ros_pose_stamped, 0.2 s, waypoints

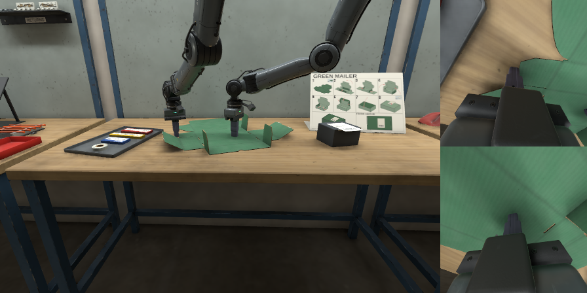R 405 11 15, 0 0 -100, 58 -81 0, 0. L 539 248 12, 0 0 -100, -16 -99 0, 0. Base. Camera -485 511 323, 85 -40 -34, -44 -90 -2
right_pose: {position: {x: 0.4049, y: 0.0112, z: 0.0149}, orientation: {x: 0.952, y: 0.307, z: 0.001, w: 0.001}}
right_gripper: {position: 0.0000}
left_pose: {position: {x: 0.5395, y: 0.2483, z: 0.0122}, orientation: {x: 0.997, y: -0.081, z: 0.001, w: 0.000}}
left_gripper: {position: 0.0000}
base: {forward: 0.0000, left: 0.0000, turn_left: 0.000}

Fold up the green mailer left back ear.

right_pose: {position: {x: 0.4025, y: 0.0108, z: 0.0069}, orientation: {x: 0.952, y: 0.307, z: 0.000, w: 0.000}}
left_pose: {position: {x: 0.5382, y: 0.2458, z: 0.0152}, orientation: {x: 0.997, y: -0.081, z: 0.000, w: 0.000}}
base: {forward: 0.0001, left: 0.0000, turn_left: 0.000}
